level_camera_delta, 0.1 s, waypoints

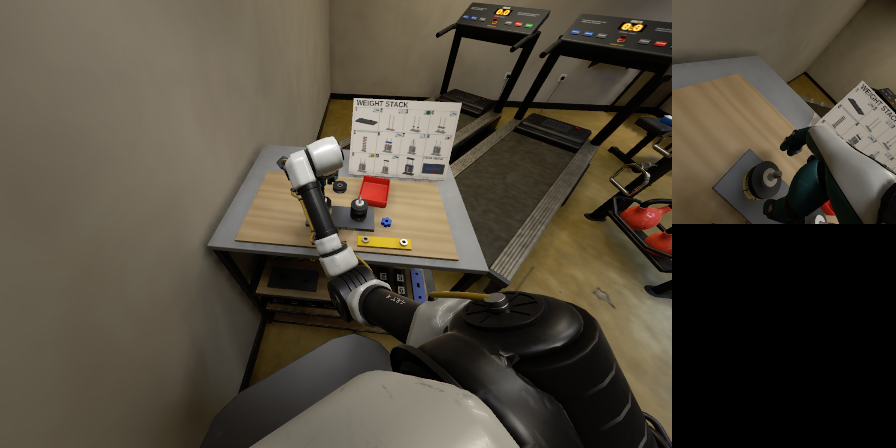R -44 485 547, 0 100 0, -7 0 100, 71, tips 14 4 124, 24 89 125, 7 90 126, -10 40 66, -21 39 59. Base. Head -28 49. Camera 1506, 0 76 64, 100 0 0

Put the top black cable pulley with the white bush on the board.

R500542500500501500501t500499500i500500500m500500500r500500500l500500499 B500500501 E505499
